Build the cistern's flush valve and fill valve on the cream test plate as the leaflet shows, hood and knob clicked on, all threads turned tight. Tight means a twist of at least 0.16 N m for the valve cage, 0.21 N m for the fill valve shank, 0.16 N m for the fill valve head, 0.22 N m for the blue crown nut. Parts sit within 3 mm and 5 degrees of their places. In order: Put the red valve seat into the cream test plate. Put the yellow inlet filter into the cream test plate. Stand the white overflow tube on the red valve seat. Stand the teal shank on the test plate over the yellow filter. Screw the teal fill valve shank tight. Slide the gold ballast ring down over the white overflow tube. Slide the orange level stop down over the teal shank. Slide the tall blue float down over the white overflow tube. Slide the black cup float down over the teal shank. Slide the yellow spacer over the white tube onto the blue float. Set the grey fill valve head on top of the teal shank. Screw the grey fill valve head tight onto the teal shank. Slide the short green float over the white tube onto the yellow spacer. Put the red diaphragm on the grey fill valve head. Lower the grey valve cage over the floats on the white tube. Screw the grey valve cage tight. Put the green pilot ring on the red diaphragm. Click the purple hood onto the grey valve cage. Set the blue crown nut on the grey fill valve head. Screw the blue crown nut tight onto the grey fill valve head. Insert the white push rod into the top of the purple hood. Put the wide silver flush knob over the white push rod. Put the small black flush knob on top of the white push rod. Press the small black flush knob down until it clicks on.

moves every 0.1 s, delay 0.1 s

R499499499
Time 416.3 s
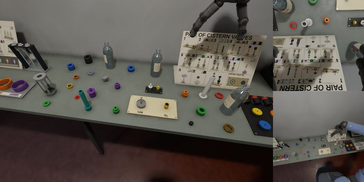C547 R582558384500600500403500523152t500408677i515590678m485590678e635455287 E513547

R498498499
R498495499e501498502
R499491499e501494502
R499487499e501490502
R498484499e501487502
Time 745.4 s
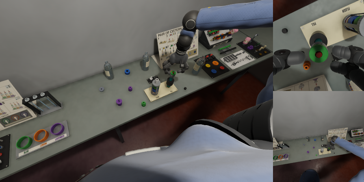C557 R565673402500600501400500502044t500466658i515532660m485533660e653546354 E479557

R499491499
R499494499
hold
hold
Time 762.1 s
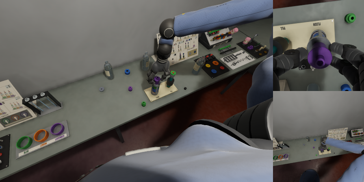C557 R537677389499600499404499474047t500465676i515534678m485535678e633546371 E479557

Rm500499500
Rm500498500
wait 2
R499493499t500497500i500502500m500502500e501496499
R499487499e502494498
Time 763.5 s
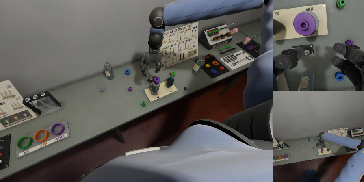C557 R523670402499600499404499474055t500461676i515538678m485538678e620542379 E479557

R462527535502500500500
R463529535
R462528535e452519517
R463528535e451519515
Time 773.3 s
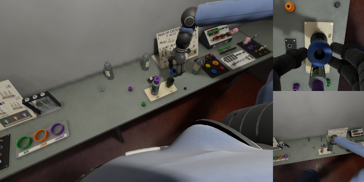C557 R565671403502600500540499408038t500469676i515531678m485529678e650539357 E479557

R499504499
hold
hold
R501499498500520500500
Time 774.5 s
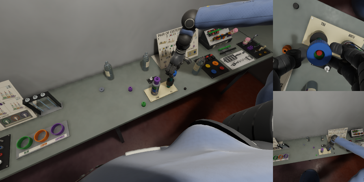C557 R565673403500600500422500437038t500469676i515530678m485529678e651544356 E479557

R500499496500548500500e500502499
R499499496499548500500e502505498
R499499496499549500500e502506498
R499499496500549500500e503506497
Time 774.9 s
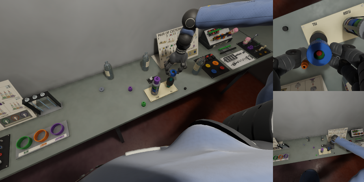C557 R565672403500600499400500504038t500469676i515530678m485529678e652545355 E479557

R498499496500548500500e504505497
R498499496500548501500e502502497
R498499496500547501500
R497499497500548500500
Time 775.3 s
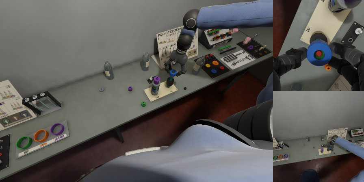C557 R565673402499600500428499570038t500469676i515530678m485529678e653546354 E479557

R497499497500548500500
R497499497500548500500e501504498
R497499498500549501500
R496499498500541501500
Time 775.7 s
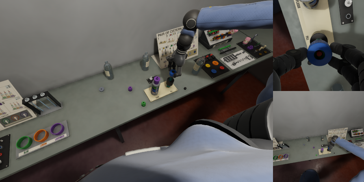C557 R565673402499600501492499600038t500469676i515530678m485529678e653548353 E479557

R497498498500522500500
R497499499500506500500
R497499499500501500500
hold
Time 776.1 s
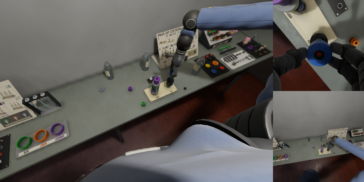C557 R565673402499600501521499598038t500469676i515530678m485529678e654549353 E479557

hold
Rt500507498i500495499m500495499
Rt500501500i500499500m500499500
Rt500499500i500501500m500501500
Rt500498500i500503500m500502500
Rt500497500i500504500m500504500
Rt500496500i500504500m500505500
Rt500496500m500505500
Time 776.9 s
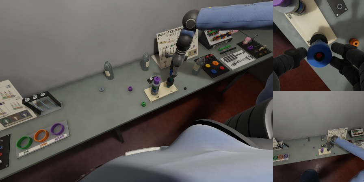C557 R565673402499600501521499598046t500465676i515534678m485533678e654549353 E479557

Rm500503500
R500498498500493500500i500501500m500501500e501497499
R500498499500474499500
R499498500500458499500
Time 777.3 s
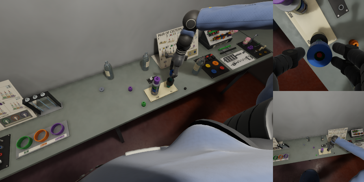C557 R565673402499600501512499599052t500462677i515536678m485537678e654549353 E479557

R499499499500453499500e497498502
R499499499500453499500
R499498499500452499500
R500499498500453500500e500496500
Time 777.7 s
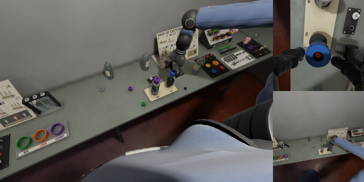C557 R565673403500600500444500583052t500462677i515536678m485537678e652547355 E479557

R500499498500453500500
R500498499500453500500
R499499499500452500500
R499499499500453500500e500498500
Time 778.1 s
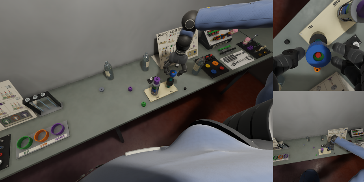C557 R565674402500600500403500525052t500462677i515536678m485537678e652547355 E479557

R499499499501453500500
R499498499501453500500e501497499
R500498498500453500500
R500499498500453499500
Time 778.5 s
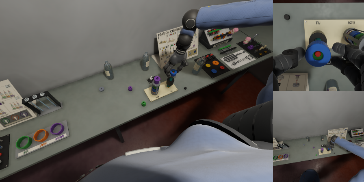C557 R565673403500600501411500455052t500462677i515536678m485537678e652544355 E479557

R499499499500453499500e497497503
R499498499500453500500
R499498499500452500500
R499499498500452500500e499496501
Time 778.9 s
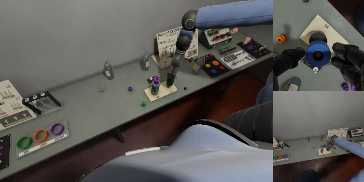C557 R565673403500600500463500407052t500462677i515536678m485537678e651543356 E479557

R499499499500453500500
R499499499500453500500
R500499498500453500500
R499498498501453500500e501496499
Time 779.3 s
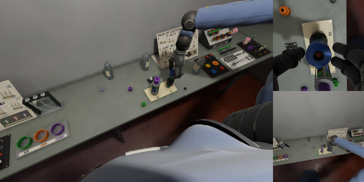C557 R565674403500600500534500406052t500462677i515536678m485537678e651542356 E479557

R499498498501453500500
R499498499500453500500
R499499499500452500500e497498502
R499499499500452500500
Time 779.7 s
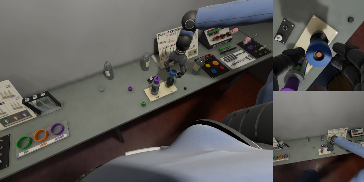C557 R565673403500600500588500452052t500462677i515536678m485537678e650541356 E479557

R499498498500453500500e500496500
R500499498500453500500
R500499498500453500500
R500498499500453500500e497496502
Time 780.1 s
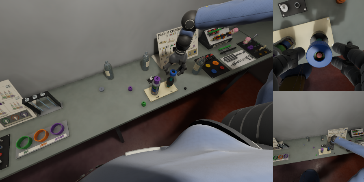C557 R565674402500600500597500522052t500462677i515536678m485537678e649539357 E479557

R500498499501453500500
R499498499501458500500
R499499498500474500500
hold
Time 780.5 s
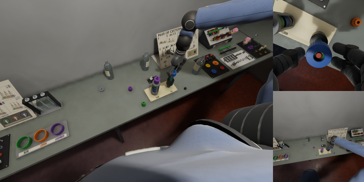C557 R565674403500600501564499577052t500462677i515536678m485537678e649537357 E479557

hold
Rt500501500i500499500m500499500
Rt500505500i500495500m500495500
hold
Rt500505500i500495500m500495500
